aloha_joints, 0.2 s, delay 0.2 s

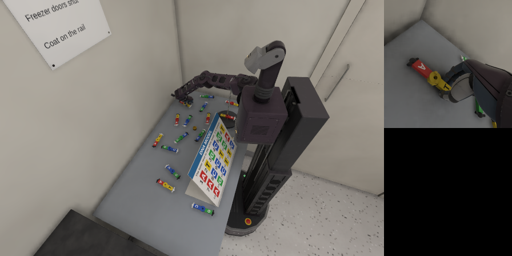R joints 69 46 -120 44 79 -70 133, 445 -508 774, 0 0 -100, -51 -86 0, 18, tips 13 24 104, 20 54 105, 5 54 106, -8 34 56, -18 33 51. Torso joints 702. Base. Camera 235 571 1752, 11 -64 -76, -99 -12 -5
[1.202, 0.799, -2.090, 0.775, 1.373, -1.217, 2.320, 0.22, 0.013, 0.024, 0.104, 0.020, 0.054, 0.105, 0.005, 0.054, 0.106, -0.008, 0.034, 0.056, -0.018, 0.033, 0.051, 0.702, 0.000, 0.000, 0.000]

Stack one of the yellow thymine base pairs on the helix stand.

[1.202, 0.799, -2.090, 0.774, 1.373, -1.217, 2.320, 0.01, 0.014, 0.036, 0.101, 0.019, 0.049, 0.103, 0.005, 0.048, 0.103, -0.008, 0.034, 0.054, -0.018, 0.033, 0.049, 0.702, 0.000, 0.000, 0.000]
